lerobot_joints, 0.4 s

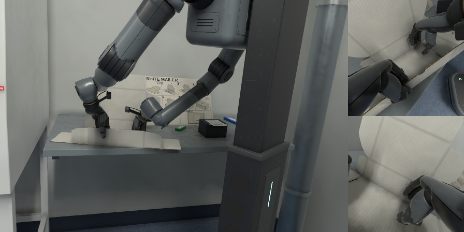R joints 27 10 -84 61 -20 -79 141, 502 -18 840, 35 2 -94, 70 -67 25, 46, tips 17 15 124, 26 78 125, 6 77 124, -15 79 121. L joints 24 24 -38 69 57 -61 -26, 516 143 848, -33 5 -94, -58 77 25, 0, tips 18 -40 121, 24 -55 123, 6 -55 122, -13 -53 121. Torso joints 871. Base. Camera -469 832 1224, 64 -74 -22, -74 -67 8
{"right_j1.pos": 27.3, "right_j2.pos": 9.6, "right_j3.pos": -83.9, "right_j4.pos": 60.6, "right_j5.pos": -19.9, "right_j6.pos": -78.7, "right_j7.pos": 141.2, "right_grip.pos": 47, "right_thumb_x.pos": 16.9, "right_thumb_y.pos": 15.3, "right_thumb_z.pos": 123.5, "right_index_x.pos": 26.3, "right_index_y.pos": 77.9, "right_index_z.pos": 125.4, "right_middle_x.pos": 5.6, "right_middle_y.pos": 76.9, "right_middle_z.pos": 124.4, "right_ring_x.pos": -15.4, "right_ring_y.pos": 78.7, "right_ring_z.pos": 120.9, "left_j1.pos": 24.1, "left_j2.pos": 24.4, "left_j3.pos": -37.6, "left_j4.pos": 69.1, "left_j5.pos": 57.3, "left_j6.pos": -60.9, "left_j7.pos": -26.2, "left_grip.pos": 0, "left_thumb_x.pos": 17.7, "left_thumb_y.pos": -40.1, "left_thumb_z.pos": 121.3, "left_index_x.pos": 24.2, "left_index_y.pos": -54.9, "left_index_z.pos": 122.7, "left_middle_x.pos": 5.6, "left_middle_y.pos": -55.0, "left_middle_z.pos": 121.7, "left_ring_x.pos": -13.1, "left_ring_y.pos": -53.2, "left_ring_z.pos": 120.8, "t1.pos": 871.4, "forward.pos": 0.0, "left.pos": 0.0, "turn_left.pos": 0.0}

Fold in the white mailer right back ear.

{"right_j1.pos": 27.6, "right_j2.pos": 9.5, "right_j3.pos": -83.6, "right_j4.pos": 60.0, "right_j5.pos": -19.8, "right_j6.pos": -78.4, "right_j7.pos": 141.2, "right_grip.pos": 49, "right_thumb_x.pos": 17.2, "right_thumb_y.pos": 15.5, "right_thumb_z.pos": 123.7, "right_index_x.pos": 26.4, "right_index_y.pos": 78.2, "right_index_z.pos": 124.3, "right_middle_x.pos": 5.6, "right_middle_y.pos": 79.4, "right_middle_z.pos": 124.2, "right_ring_x.pos": -15.5, "right_ring_y.pos": 77.9, "right_ring_z.pos": 120.8, "left_j1.pos": 24.6, "left_j2.pos": 23.8, "left_j3.pos": -37.9, "left_j4.pos": 66.6, "left_j5.pos": 57.7, "left_j6.pos": -60.4, "left_j7.pos": -27.2, "left_grip.pos": 0, "left_thumb_x.pos": 20.7, "left_thumb_y.pos": -64.0, "left_thumb_z.pos": 109.9, "left_index_x.pos": 23.3, "left_index_y.pos": -43.0, "left_index_z.pos": 117.9, "left_middle_x.pos": 5.6, "left_middle_y.pos": -51.8, "left_middle_z.pos": 120.6, "left_ring_x.pos": -13.2, "left_ring_y.pos": -51.6, "left_ring_z.pos": 120.3, "t1.pos": 870.8, "forward.pos": 0.0, "left.pos": 0.0, "turn_left.pos": 0.0}
